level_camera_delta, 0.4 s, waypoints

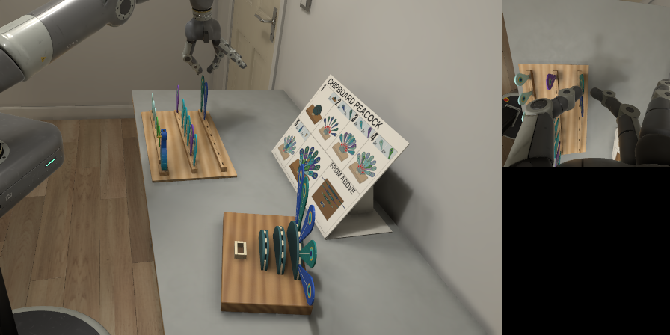R -101 506 1412, 7 98 20, 96 -12 25, 13, tips 0 -19 176, 30 122 159, 0 18 178, -30 125 157. Base. Camera 694, 6 53 85, 99 -11 0

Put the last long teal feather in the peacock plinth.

R499521501500500501499t500501500i500503497m500500500r500500500 B500500500
